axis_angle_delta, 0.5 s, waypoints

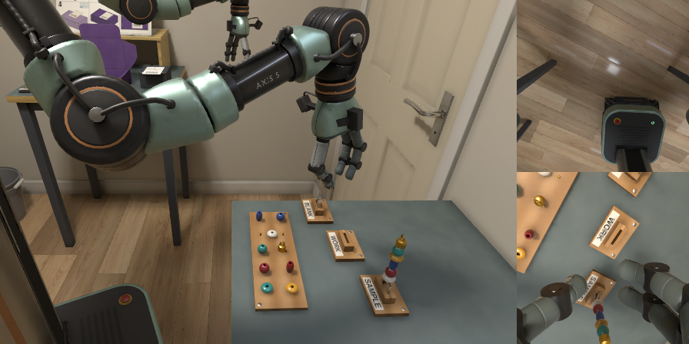R 523 -458 191, 18 -5 -98, 96 21 17, 24, tips 0 -21 145, 12 20 146, -12 20 146. L 657 237 208, 0 0 -100, 0 -100 0, 126, tips 0 75 145, 12 -74 147, -12 -74 147. Base. Camera 154 -836 502, 42 74 -52, 88 -46 4

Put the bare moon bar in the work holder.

right position: 7.3 14.3 -1.1; rotation: 0.18 0.25 -0.95 35.9; gripper: 2.4; thumb: 0.0 0.0 0.0; index: 0.0 0.0 0.0; middle: 0.0 0.0 0.0
left position: 0.0 0.1 0.0; rotation: -0.31 0.95 0.02 0.1
base: 0.0 0.0 0.0
